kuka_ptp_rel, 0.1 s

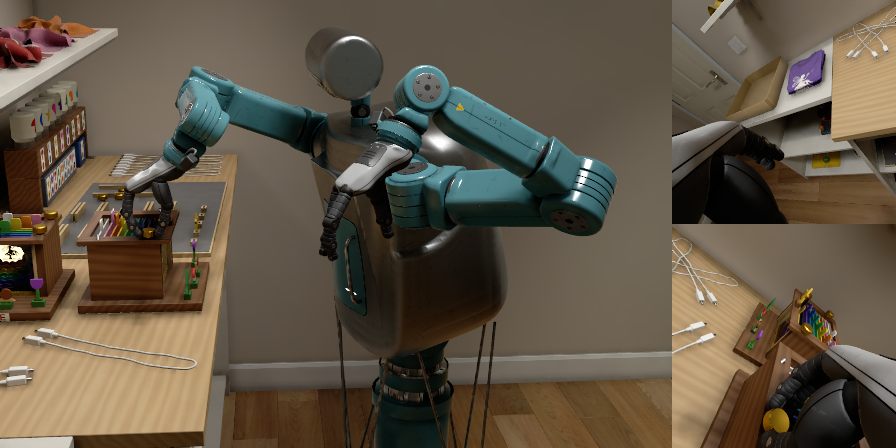R joints 128 -4 -95 82 80 -102 111, 538 45 153, -1 0 -100, 87 -49 0, 20, tips 14 30 123, 24 64 125, 7 66 125. L joints 92 123 -32 130 104 -91 39, 297 470 244, 0 0 -100, -91 -42 0, 96, tips 15 12 123, 21 -106 124, 4 -106 125. Torso joints 177. Base. Camera 705 1598 638, -30 -91 -30, -95 31 1

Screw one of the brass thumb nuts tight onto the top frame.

R: PTP_REL {A1 -1.05, A2 3.70, A3 1.07, A4 3.99, A5 -2.47, A6 5.61, A7 -8.88}
R: GRIP(21.6)
L: PTP_REL {A1 0.02, A2 -0.04, A3 -0.43, A4 -0.18, A5 -0.21, A6 0.20, A7 -0.20}
